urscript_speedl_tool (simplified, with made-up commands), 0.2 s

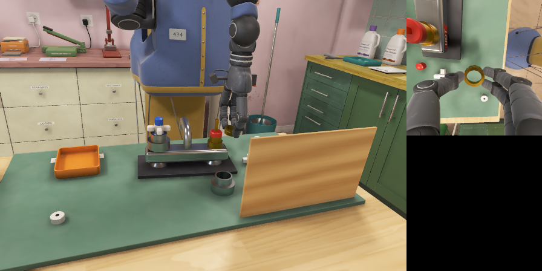R 108 324 798, -1 100 0, -23 0 97, 37, tips 0 -32 176, 15 28 177, -15 27 178. Base. Camera 410, 3 41 91, 100 -6 0

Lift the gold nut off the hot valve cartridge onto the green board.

speedl(in_tool([-0.030, 0.034, 0.147, 0.02, 0.00, 0.33]), a=5)
rq_move(217)
set_thumb([0.000, 0.000, 0.000])
set_index([0.000, 0.000, 0.000])
set_middle([0.000, 0.000, 0.000])
set_base([0.000, 0.000, 0.00])
